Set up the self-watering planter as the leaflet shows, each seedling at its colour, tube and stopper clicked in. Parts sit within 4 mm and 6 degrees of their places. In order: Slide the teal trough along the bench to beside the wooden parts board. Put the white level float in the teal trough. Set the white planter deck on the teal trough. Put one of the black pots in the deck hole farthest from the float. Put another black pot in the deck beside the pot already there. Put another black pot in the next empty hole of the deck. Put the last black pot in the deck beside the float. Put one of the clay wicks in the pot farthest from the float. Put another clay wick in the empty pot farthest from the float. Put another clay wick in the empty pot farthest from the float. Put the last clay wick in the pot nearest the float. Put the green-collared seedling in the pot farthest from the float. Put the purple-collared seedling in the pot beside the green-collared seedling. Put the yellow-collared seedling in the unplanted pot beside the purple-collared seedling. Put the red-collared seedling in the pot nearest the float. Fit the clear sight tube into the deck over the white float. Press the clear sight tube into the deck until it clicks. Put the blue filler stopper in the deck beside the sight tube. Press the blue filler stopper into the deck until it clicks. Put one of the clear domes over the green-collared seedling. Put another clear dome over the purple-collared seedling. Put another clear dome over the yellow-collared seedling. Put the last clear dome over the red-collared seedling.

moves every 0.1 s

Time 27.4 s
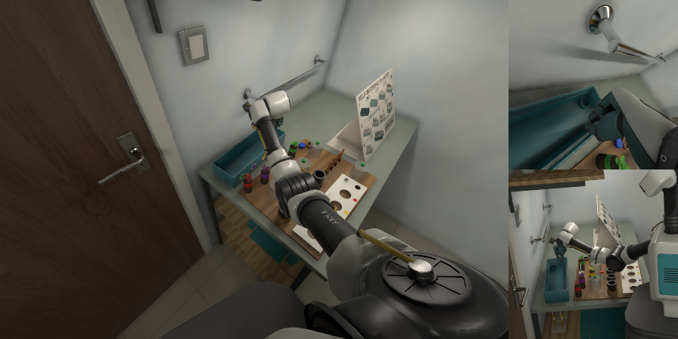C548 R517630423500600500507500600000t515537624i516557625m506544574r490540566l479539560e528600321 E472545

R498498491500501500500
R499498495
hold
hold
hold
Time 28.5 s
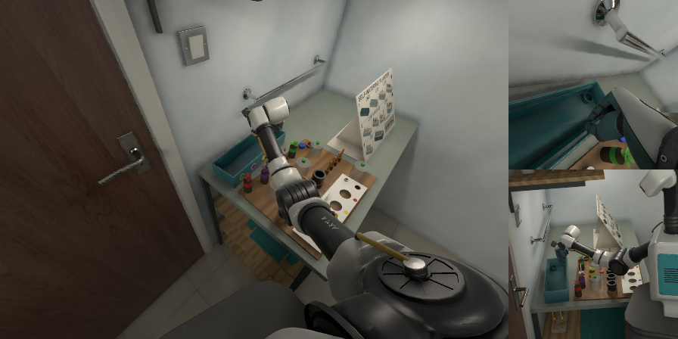C548 R517634419500600500508500600000t515537624i516557625m506544574r490540566l479539560e529604318 E472545

R502517496
R505510495
R509504492
R512502488
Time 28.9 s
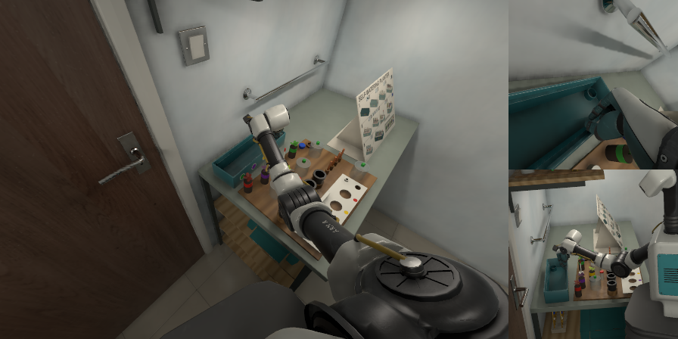C548 R518639418500600501508499600000t519541623i516557625m506544574r490540566l479539560e531607316 E472545

R515501485t495495501
R517501484t492491502
R518501484t488487503
R515501486t488488503
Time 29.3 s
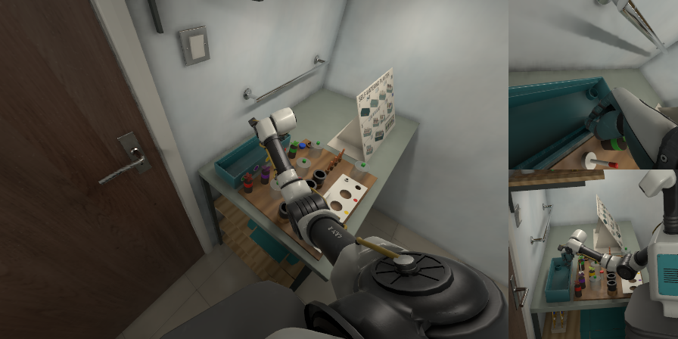C548 R523639413500600501508499600000t520542622i516557625m506544574r490540566l479539560e537611312 E472545

R510501491t489488503
R505501495t489488502
R500498499t489488502
R498493500t489487502
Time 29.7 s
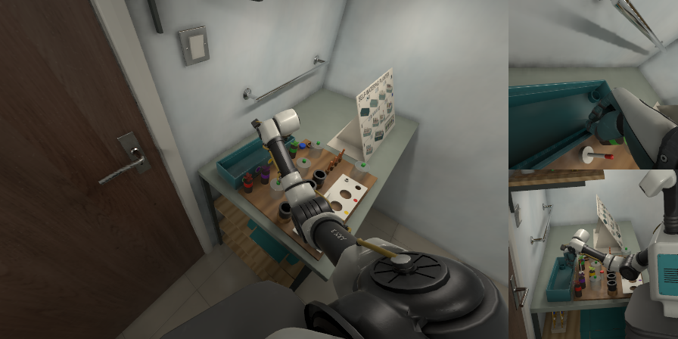C548 R525639412500600501508499600000t516539624i516557625m506544574r490540566l479539560e539612311 E472545

R498482500
R499473498
R500470498t498496500
R500475499t502501500
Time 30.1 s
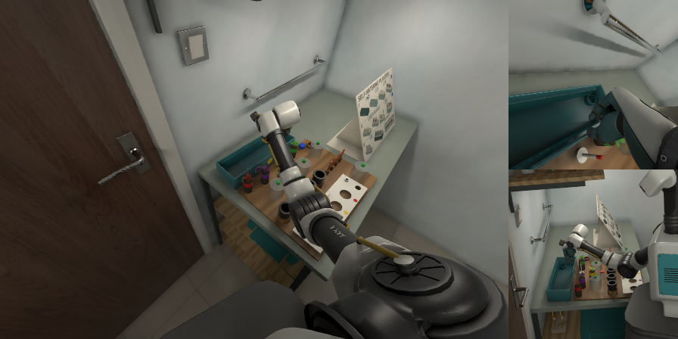C548 R524631412500600500508500600007t507528625i516557625m506544574r490540566l479539560e537610314 E472545

R499485499t506507499
Rt506507499
hold
hold
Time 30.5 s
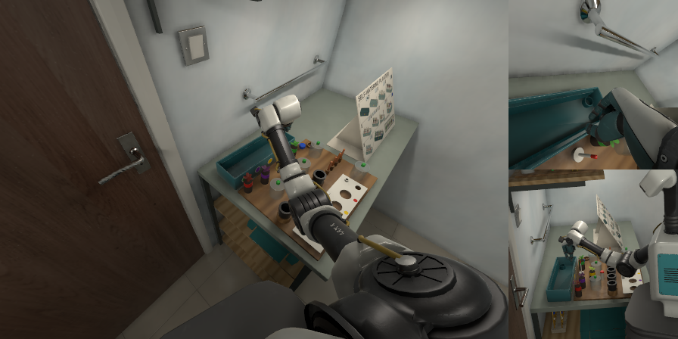C548 R524628412500600500508500600000t514535624i516557625m506544574r490540566l479539560e537609315 E472545

Rt501501500
Rt501501500
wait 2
R501490497501499500500t500494500i499506500
R502482495502497500500
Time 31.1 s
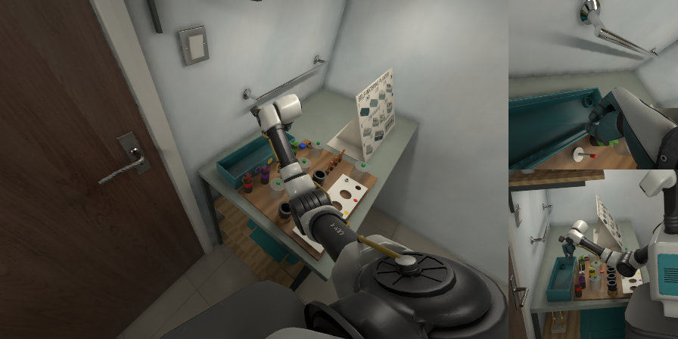C548 R524626412500600501507499600003t515534624i516560625m506544574r490540566l479539560e537609315 E472545

R506478491503493500500t500495500
R508482487503489500500i500502500
R512488482503485500500
R513493480503483500500
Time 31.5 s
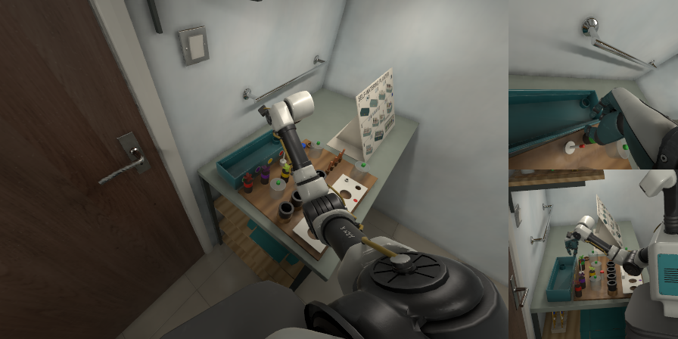C548 R528621407500600505491495599008t515531624i515563625m506544575r490540566l479539560e546610313 E472545

R514497479502483501500
R512498480502484501500
R510498484502487501500
R506498489502491501500
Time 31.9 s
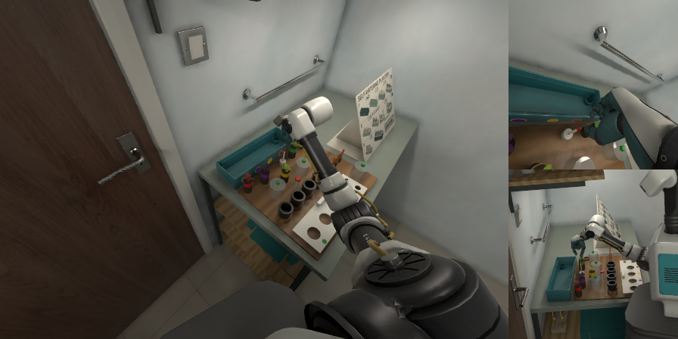C548 R532620401498600508472492596008t515531624i516563625m506544575r490540566l479539560e564610307 E472545

R502498494501495501500
hold
hold
hold
hold
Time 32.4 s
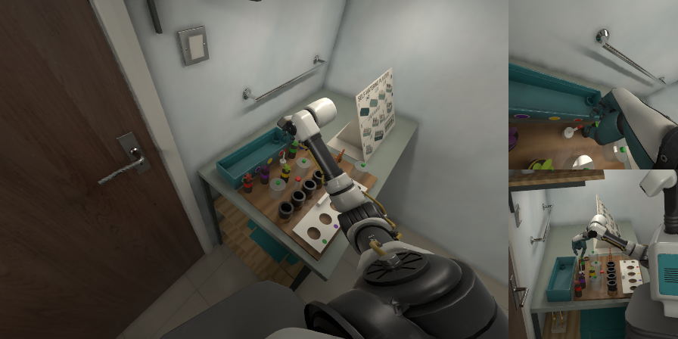C548 R533621400497600508469491595008t515531624i516563625m506544575r490540566l479539560e568609306 E472545

hold
hold
R500505498
R500512497
R499519497
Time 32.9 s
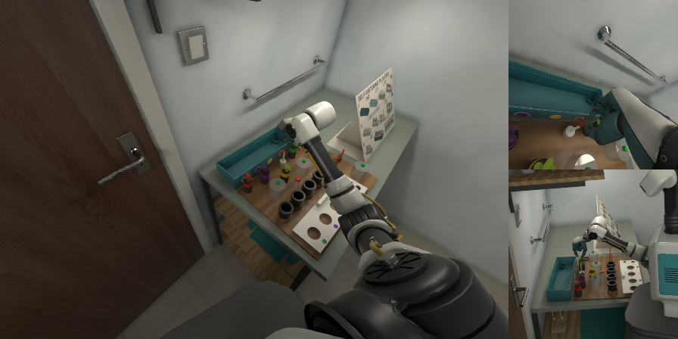C548 R533624400497600508469491595008t515531624i516563625m506544575r490540566l479539560e568610305 E472545

R499519498
R499518498
R500514498
R500508498
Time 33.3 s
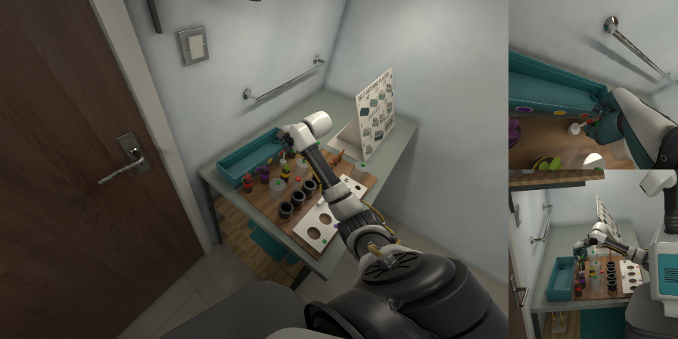C548 R533631399497600508469491595008t515531624i516563625m506544575r490540566l479539560e567613302 E472545

hold
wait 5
R499498499t500505500i500496500
R498498500
Rt500505500i500495500
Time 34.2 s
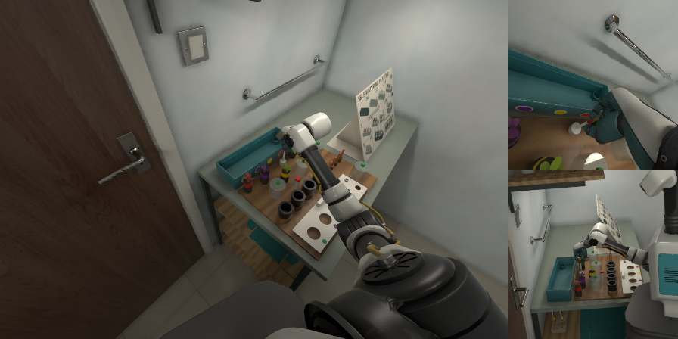C548 R532631400497600508469491595003t515534624i516560625m506544574r490540566l479539560e567613302 E472545

Rt500505500i500495500
Rt500504500i501495500
Rt500505500i501495500
Rt500502499i500498499
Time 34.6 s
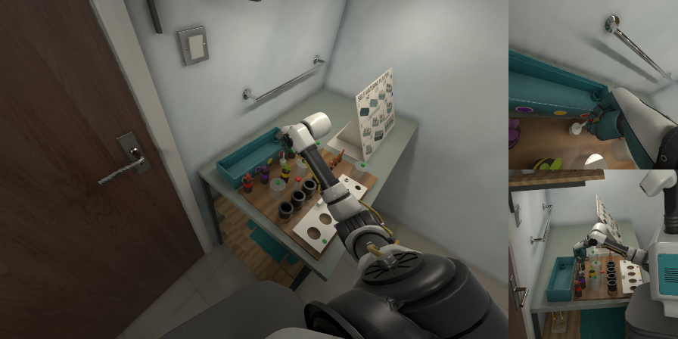C548 R532631400497600508469491595000t515538625i516556626m506544574r490540566l479539560e567613302 E472545

Rt501506498i501494498m500500498r500500499l500501498
Rt501507497i501493497m500500497r500500497l500500497
R499497498t501508498i501492498m500500497
R499488498t501507498m500500497r500500497l501500497
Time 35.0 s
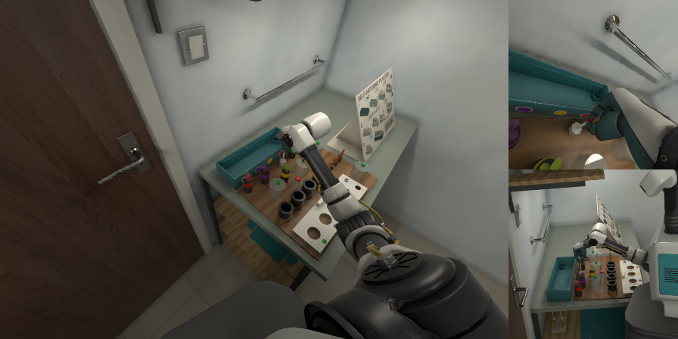C548 R532631400497600508469491595000t515539624i516555626m506544572r490540563l479539557e567613302 E472545

R500476499m500500497r500500497
R500461502501501499500i501493497m500500497l501501498
R499453506501502499500m500500497r500500497l500500498
R497456518501504500500
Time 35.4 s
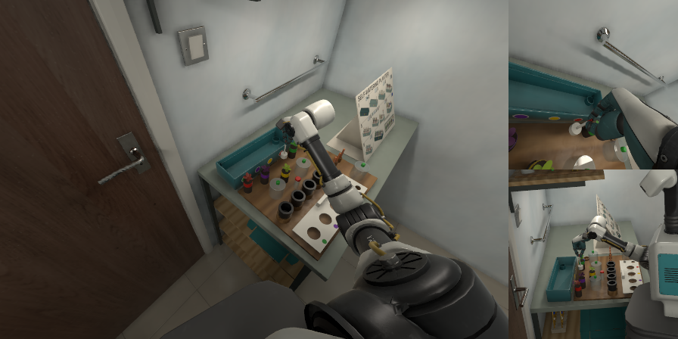C548 R532619401498600509470491595000t515538624i516555625m506544568r490540560l479540555e566610307 E472545

R496467532500507500500m500500497r500501498l500501498
R494482547499510500500
R492491554500512500500
R492497553500512500500m500501499r500501499l500501499
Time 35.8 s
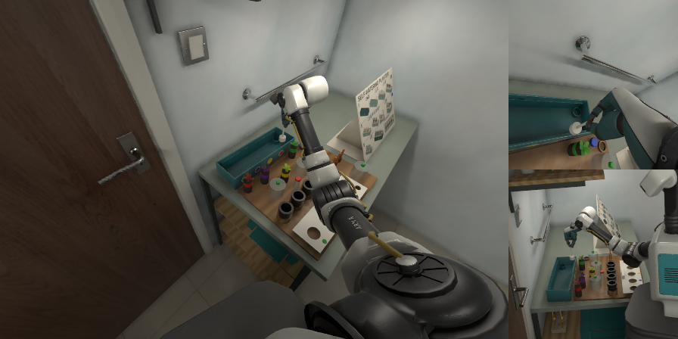C548 R530611417498600508482492598000t515538624i516555625m507544566r490541559l479541553e548602320 E472545

R494498548501511499500
R496498539501509499500
R496499530502507499500
R497499518
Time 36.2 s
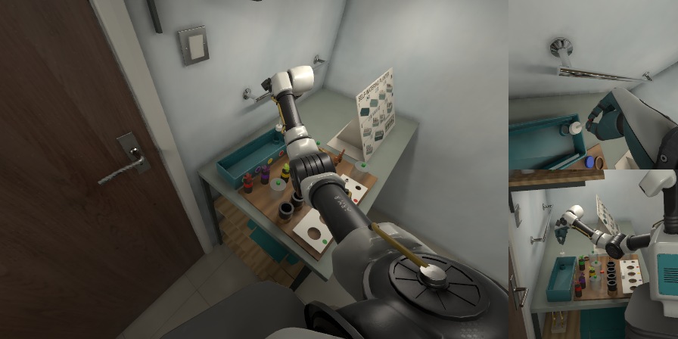C548 R529611434499600508494492599000t515538624i516555625m507545565r490542558l478541552e534587329 E472545

R498499507501502499500
R500498501
hold
hold
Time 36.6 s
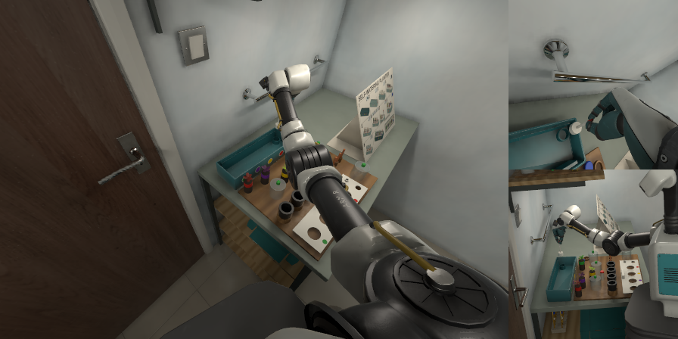C548 R528611436500600509495491599000t515538624i516555625m507545565r490542558l478541552e532584330 E472545

hold
hold
R500500498
R500510498499500501500
R500522498
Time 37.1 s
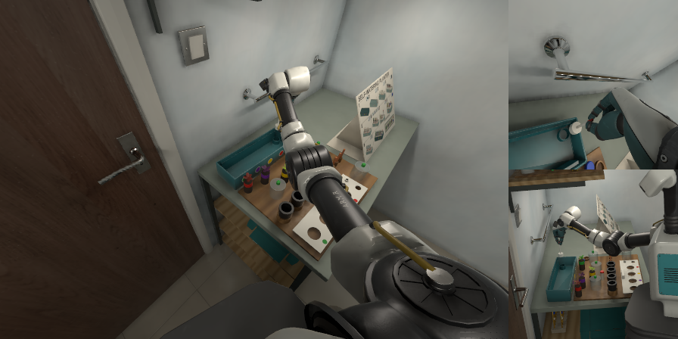C548 R528614436500600508495492600000t515538624i516555625m507545565r490542558l478541552e532585330 E472545

R501530498498500502500
R500529498498500501500
R500521498498500501500
R499512498
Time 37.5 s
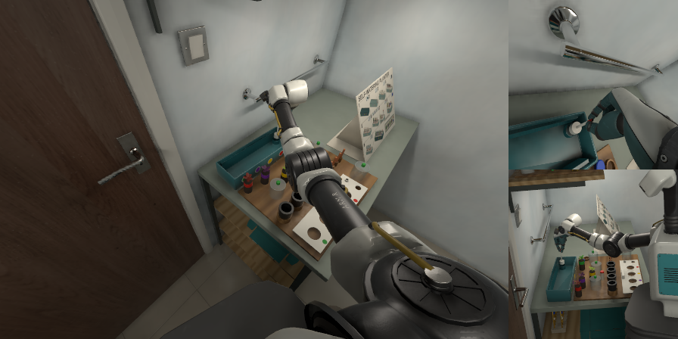C548 R528624436498600505495495600000t515538624i516555625m507545565r490542558l478541552e532586329 E472545

R500506498
R500505498
R500506498
R499505498
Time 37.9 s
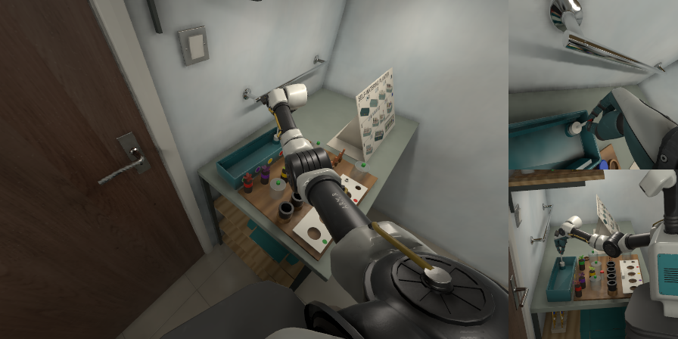C548 R528627436498600505495495600000t515538624i516555625m507545565r490542558l478541552e532586329 E472545

hold
hold
R500498498
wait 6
R500497497
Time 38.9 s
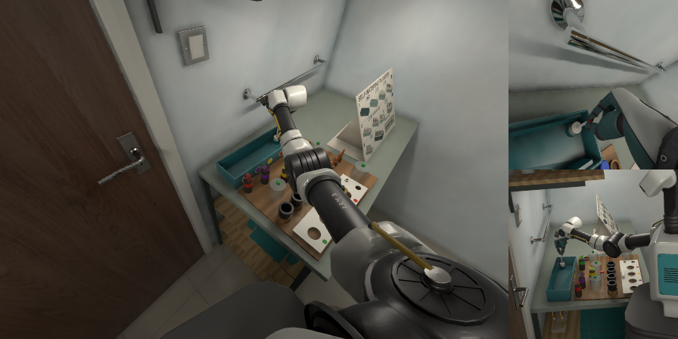C548 R528628436498600505495495600000t515538624i516555625m507545565r490542558l478541552e532586329 E472545

hold
hold
hold
R499501498
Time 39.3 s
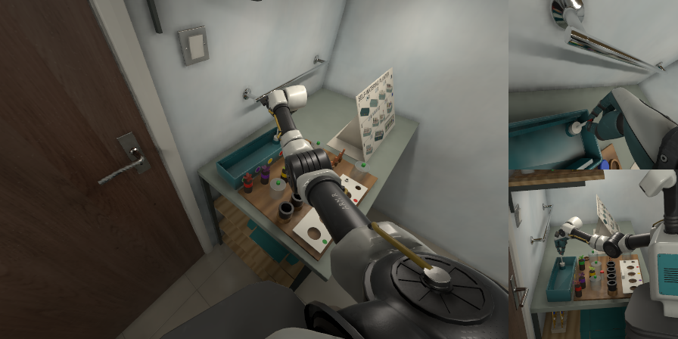C548 R528628436498600505495495600000t515538624i516555625m507545565r490542558l478541552e532587329 E472545

R499505498
R499508497t502508497i501494498r500501499
R500507497
R500503498
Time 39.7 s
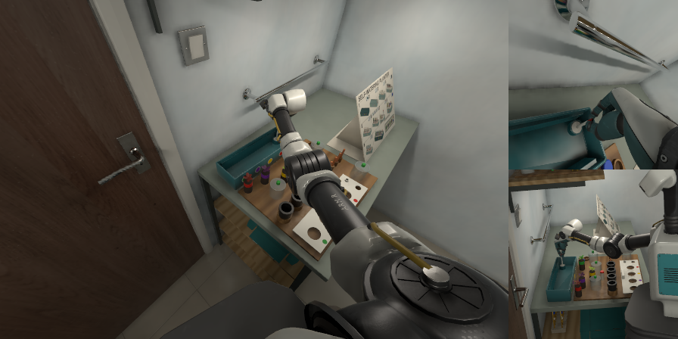C548 R528632436498600505495495600000t516539624i516555625m507545565r490542557l478541552e532587329 E472545

hold
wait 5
R499498498t500504499i500497499
R499499498t500499500i500499500
Rt500498500i500502500
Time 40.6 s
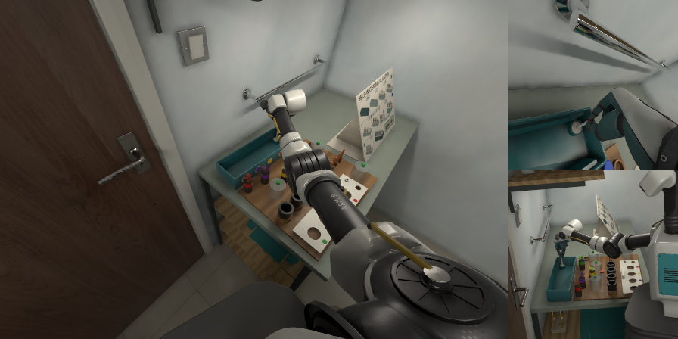C548 R528632436498600505495494600000t515538624i516556626m507545565r490543557l478541552e532587329 E472545

R500498497t500496500i499504500
R500493497t500494500i499507500m500500502r500499502l500500502
R500488498m500499505r500498503l500498503
R500484498m500500504r500497504l500499503
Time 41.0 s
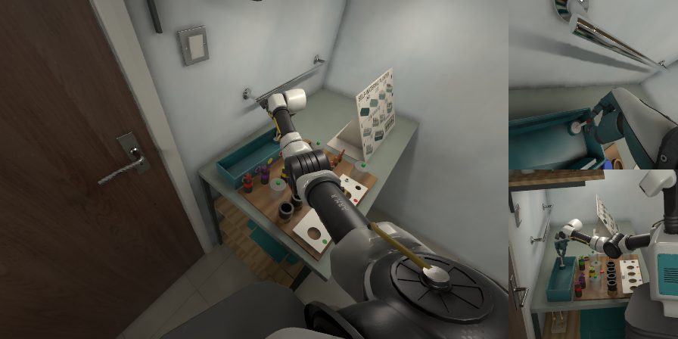C548 R528631436498600505495495600005t515533624i515561626m507545566r490542558l478541553e532587329 E472545

R500485498m500498505r500499505
R500490498m500499504r500500504l501498503
Rr500501503l501498503
Rm499500502r500500502l501499504
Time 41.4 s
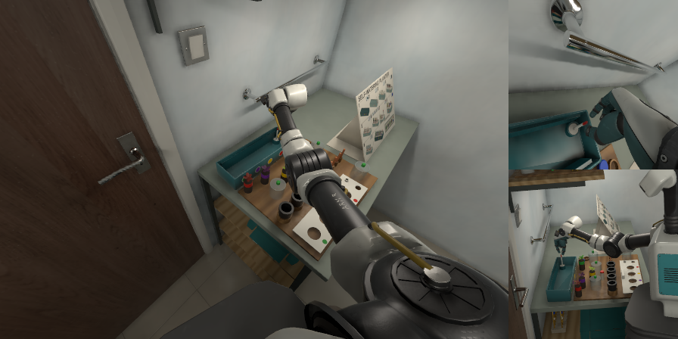C548 R528627436498600505495495600007t515531624i515563626m507543572r490540564l479538557e532586329 E472545

Rr500500502l500500502
Rm500500501
Rt500498500i500502500m500500501
Rt499490502i500513502m500501512
Rt499475502i502526502m498513534
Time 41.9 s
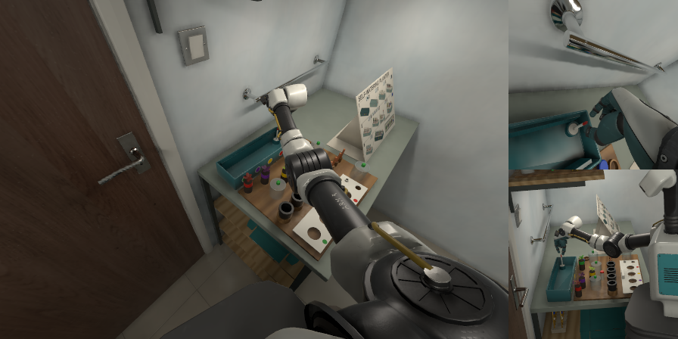C548 R528627436498600505495495600011t515528625i515567626m506543577r490540566l479538559e532586329 E472545

Rt500464500i504533500m499543548
Rt501467497i507529497m499558537l500501500
Ri507518496m502545516
Rm502527502
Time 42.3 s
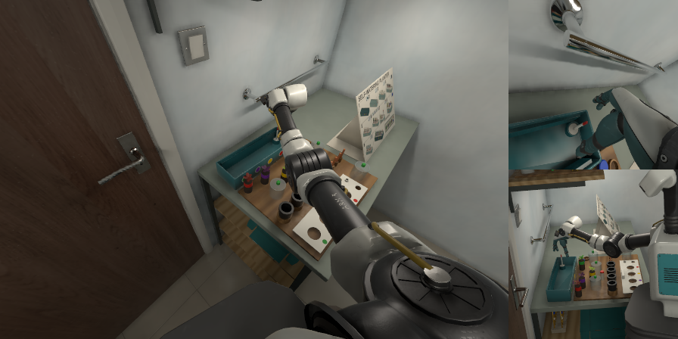C548 R528627436498600505495495600093t515491624i522602625m505596626r490540566l479539559e532586329 E472545

hold
hold
R499489495502499500500t500511501i500489500m500489500
R499480491503497500500
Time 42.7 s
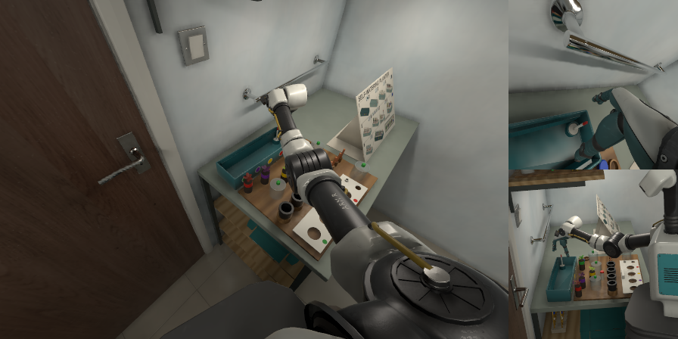C548 R528626436498600506495494600096t515490624i524601626m506604626r490540566l479539559e533587329 E472545

R498479481503494500500t500514501i500490500m500489500
R496484471503490500500t500512500i500491500m500489500
R493492460503485500500t500512500i500489500m500488500
R492495454503482500500t500512500i500490500m500488500
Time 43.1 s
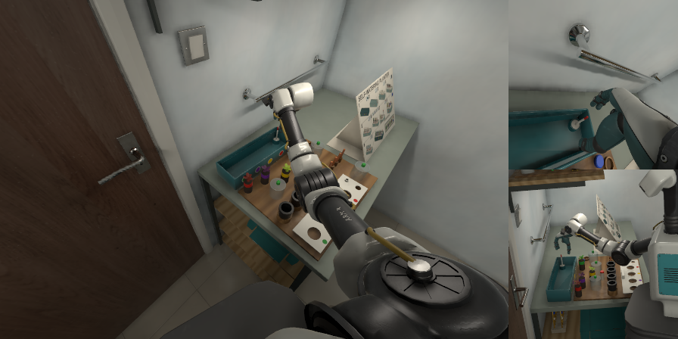C548 R527620426497599511483489598064t515508625i523585626m506587626r490540566l479539559e541600322 E472545

R492498450503481501500t500511500i500490500m500488500
R492499449503480501500t500510500i500489500m500488500
R492499450503480502500t500509500i500488500m500487500
R492499450502480502500t500509500i500488500m500488500
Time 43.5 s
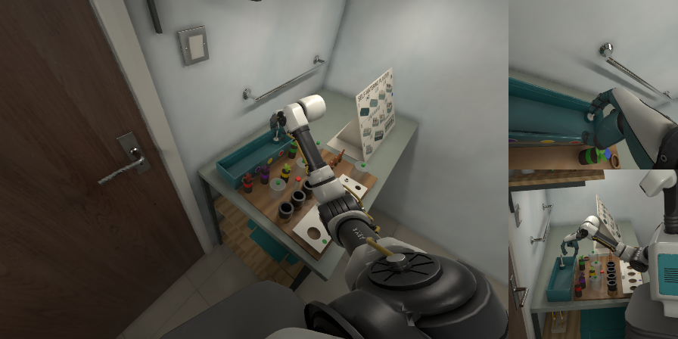C548 R524620407493599514458484589037t515520625i523572626m506572626r490540566l479539559e558610310 E472545

R492499450502480502500t500509500i500494500m500494500
R492499450502480502500t500504500i500496500m500496500
R491498450502480502500
R492498451502481503500t500505499i500496499m500496499
